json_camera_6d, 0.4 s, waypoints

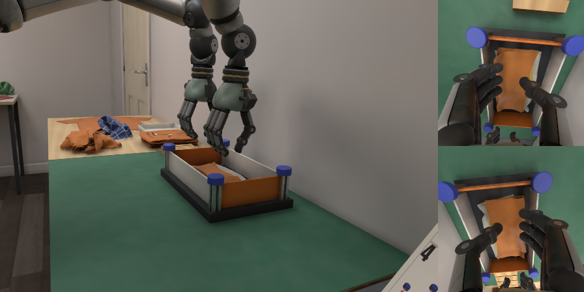R 25 0 797, -8 97 23, -90 3 -44, 27, tips 0 -23 145, 23 22 147, 0 21 147, -23 22 147. L -55 -41 959, -6 98 21, 89 -4 45, 28, tips 0 23 145, 23 -22 147, 0 -22 147, -23 -22 147. Base. Camera 330, 4 -97 -23
{"right": {"position": [0.025, 0.000, 0.797], "rotation": [0.439, 0.236, -0.867, -0.895, 0.033, -0.445], "gripper": 0.027, "thumb": [0.000, -0.023, 0.145], "index": [0.023, 0.022, 0.147], "middle": [0.000, 0.021, 0.147], "ring": [-0.023, 0.022, 0.147]}, "left": {"position": [-0.055, -0.041, 0.959], "rotation": [-0.445, -0.216, 0.869, 0.893, -0.041, 0.447], "gripper": 0.028, "thumb": [0.000, 0.023, 0.145], "index": [0.023, -0.022, 0.147], "middle": [0.000, -0.022, 0.147], "ring": [-0.023, -0.022, 0.147]}, "base": [0.000, 0.000, 0.000]}

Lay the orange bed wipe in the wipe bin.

{"right": {"position": [0.012, -0.013, 0.779], "rotation": [0.444, 0.239, -0.863, -0.892, 0.029, -0.451], "gripper": 0.058, "thumb": [0.000, -0.040, 0.145], "index": [0.023, 0.038, 0.147], "middle": [0.000, 0.039, 0.147], "ring": [-0.023, 0.039, 0.147]}, "left": {"position": [-0.072, -0.056, 0.949], "rotation": [-0.445, -0.219, 0.868, 0.893, -0.033, 0.450], "gripper": 0.059, "thumb": [0.000, 0.040, 0.145], "index": [0.023, -0.039, 0.147], "middle": [0.000, -0.039, 0.147], "ring": [-0.023, -0.039, 0.147]}, "base": [0.000, 0.000, 0.000]}
